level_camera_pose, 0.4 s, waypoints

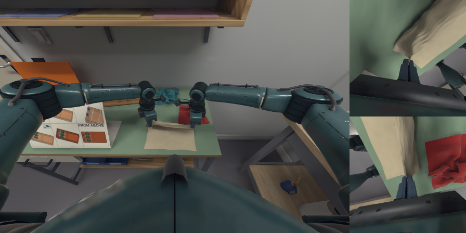R 93 479 372, -1 100 0, 5 0 100, 2. L -134 486 384, -9 99 -4, 45 1 -90, 3. Base. Head 0 48. Camera 575, 0 74 67, 100 0 0
R523620343499600500505500600002 L466621346491599496545501410003 B500500500 E500500

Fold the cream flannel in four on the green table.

R524624339500600500505500600000 L466625342495600498556501417002
